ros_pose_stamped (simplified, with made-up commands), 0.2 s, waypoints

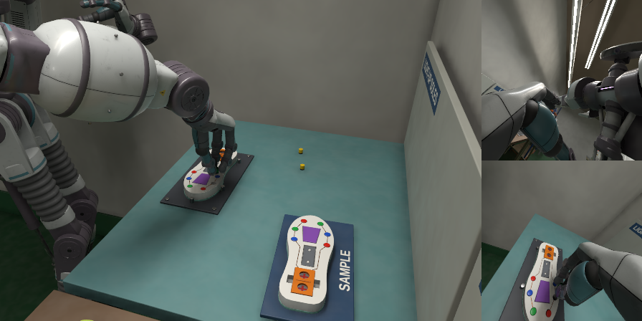R 482 -373 68, 2 1 -100, 71 70 2, 0, tips 22 47 153, 34 67 155, 8 68 154. L 163 39 345, -87 -49 1, -40 72 -57, 119, tips 21 13 152, 30 -130 154, 6 -130 154. Base. Camera 395 -1182 525, 16 86 -48, 99 -17 1
right_pose: {position: {x: 0.4822, y: -0.3731, z: 0.0680}, orientation: {x: 0.386, y: 0.922, z: 0.009, w: 0.008}}
right_gripper: {position: 0.0001}
right_thumb: {thumb_x: 0.0215, thumb_y: 0.0469, thumb_z: 0.1529}
right_index: {index_x: 0.0342, index_y: 0.0669, index_z: 0.1546}
right_middle: {middle_x: 0.0084, middle_y: 0.0679, middle_z: 0.1542}
left_pose: {position: {x: 0.1629, y: 0.0386, z: 0.3451}, orientation: {x: -0.033, y: -0.704, z: 0.375, w: 0.602}}
left_gripper: {position: 0.1190}
left_thumb: {thumb_x: 0.0214, thumb_y: 0.0135, thumb_z: 0.1519}
left_index: {index_x: 0.0299, index_y: -0.1296, index_z: 0.1536}
left_middle: {middle_x: 0.0058, middle_y: -0.1301, middle_z: 0.1545}
base: {forward: 0.0000, left: 0.0000, turn_left: 0.000}

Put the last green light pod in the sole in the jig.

right_pose: {position: {x: 0.4751, y: -0.3891, z: 0.0570}, orientation: {x: 0.362, y: 0.932, z: 0.008, w: 0.003}}
right_gripper: {position: 0.0000}
right_thumb: {thumb_x: 0.0223, thumb_y: 0.0513, thumb_z: 0.1520}
right_index: {index_x: 0.0335, index_y: 0.0651, index_z: 0.1545}
right_middle: {middle_x: 0.0083, middle_y: 0.0661, middle_z: 0.1534}
left_pose: {position: {x: 0.1632, y: 0.0387, z: 0.3452}, orientation: {x: -0.033, y: -0.705, z: 0.375, w: 0.602}}
base: {forward: -0.0001, left: 0.0000, turn_left: 0.000}
